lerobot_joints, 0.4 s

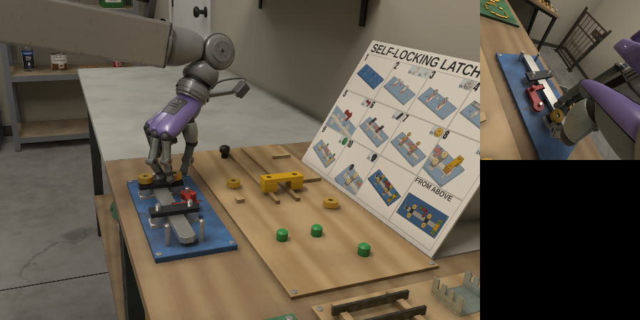R joints -73 78 271 -13 -113 159, 282 596 46, 0 0 -100, 6 -100 0, 28, tips 14 25 122, 24 67 122, 6 69 122, -8 28 66, -18 31 57. Torso joints 705. Base. Camera 920 86 376, -64 68 -35, 72 69 3
{"j1.pos": -73.4, "j2.pos": 78.4, "j3.pos": 270.6, "j4.pos": -13.0, "j5.pos": -113.2, "j6.pos": 158.8, "grip.pos": 30, "thumb_x.pos": 13.8, "thumb_y.pos": 24.8, "thumb_z.pos": 121.7, "index_x.pos": 24.5, "index_y.pos": 67.0, "index_z.pos": 122.5, "middle_x.pos": 6.2, "middle_y.pos": 68.6, "middle_z.pos": 122.3, "ring_x.pos": -8.3, "ring_y.pos": 28.5, "ring_z.pos": 65.5, "little_x.pos": -17.5, "little_y.pos": 31.2, "little_z.pos": 57.0, "t1.pos": 704.7, "forward.pos": 0.0, "left.pos": 0.0, "turn_left.pos": 0.0}

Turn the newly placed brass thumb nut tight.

{"j1.pos": -77.4, "j2.pos": 77.6, "j3.pos": 224.2, "j4.pos": -28.8, "j5.pos": -101.2, "j6.pos": 128.6, "grip.pos": 31, "thumb_x.pos": 14.0, "thumb_y.pos": 24.5, "thumb_z.pos": 121.7, "index_x.pos": 23.9, "index_y.pos": 68.3, "index_z.pos": 122.4, "middle_x.pos": 6.2, "middle_y.pos": 69.1, "middle_z.pos": 122.3, "ring_x.pos": -8.6, "ring_y.pos": 30.3, "ring_z.pos": 74.8, "little_x.pos": -17.6, "little_y.pos": 32.0, "little_z.pos": 66.5, "t1.pos": 704.7, "forward.pos": 0.1, "left.pos": 0.0, "turn_left.pos": 0.0}
